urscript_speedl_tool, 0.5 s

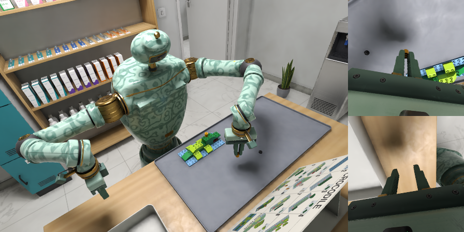R -334 605 368, 0 100 0, -56 0 83, 35. L 186 651 532, 0 100 0, -100 0 4, 8. Base. Camera 1542, -8 62 78, 99 13 0

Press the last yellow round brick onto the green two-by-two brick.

speedl(in_tool([0.000, 0.000, 0.000, 0.00, 0.00, 0.00]), a=5) # right
rq_move(175) # right
speedl(in_tool([-0.158, 0.142, -0.064, -0.01, 0.00, -0.89]), a=5) # left
rq_move(255) # left
set_base([0.000, 0.000, 0.000])
